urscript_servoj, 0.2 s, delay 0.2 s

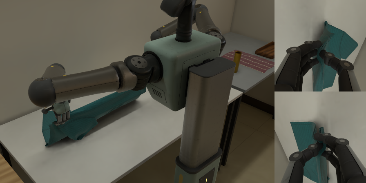R joints 106 44 -123 124 -62 -18 -18, 487 -202 199, 29 1 -96, -96 -7 -29, 0, tips 0 -2 142, 23 -5 142, 0 14 148, -23 2 145. L joints 111 83 -124 124 -64 -16 -50, 447 411 201, 29 0 -96, 96 6 29, 1, tips 0 6 142, 23 -7 145, 0 -13 147, -23 -6 145. Torso joints 841. Base. Camera -692 890 1064, 65 -56 -51, -64 -76 2
servoj([1.8544, 0.7605, -2.1383, 2.1718, -1.0741, -0.3153, -0.3060]) # right
rq_move(255) # right
set_thumb([0.000, -0.002, 0.142]) # right
set_index([0.023, -0.005, 0.142]) # right
set_middle([0.000, 0.014, 0.148]) # right
set_ring([-0.023, 0.002, 0.145]) # right
servoj([1.9341, 1.4570, -2.1610, 2.1588, -1.1242, -0.2778, -0.8713]) # left
rq_move(252) # left
set_thumb([0.000, 0.006, 0.142]) # left
set_index([0.023, -0.007, 0.145]) # left
set_middle([0.000, -0.013, 0.147]) # left
set_ring([-0.023, -0.006, 0.145]) # left
set_torso([0.841])
set_base([0.000, 0.000, 0.0000])

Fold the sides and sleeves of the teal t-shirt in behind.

servoj([1.7822, 0.7890, -2.1799, 2.2634, -1.0330, -0.5065, -0.2770]) # right
set_thumb([0.000, 0.015, 0.132]) # right
set_middle([0.000, -0.006, 0.141]) # right
set_ring([-0.023, -0.006, 0.141]) # right
servoj([1.8618, 1.5757, -2.1985, 2.2462, -0.9971, -0.4166, -0.9611]) # left
rq_move(255) # left
set_thumb([0.000, -0.011, 0.133]) # left
set_index([0.023, 0.001, 0.142]) # left
set_middle([0.000, 0.001, 0.141]) # left
set_ring([-0.023, 0.001, 0.141]) # left
set_base([0.000, 0.000, 0.0001])
